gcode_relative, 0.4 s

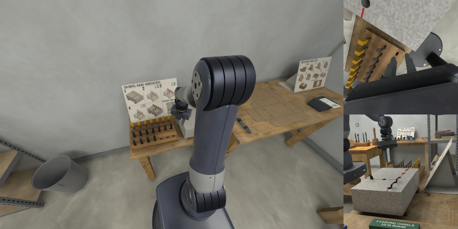R 439 -44 131, 0 0 -100, -66 -75 0, 26. Base. Camera 17 132 699, 65 -18 -74, -27 -96 0

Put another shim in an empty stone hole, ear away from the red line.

G91 G1 X1.2 Y111.9 Z-15.9 A-0.1 B-0.4 C25.3 S25.5
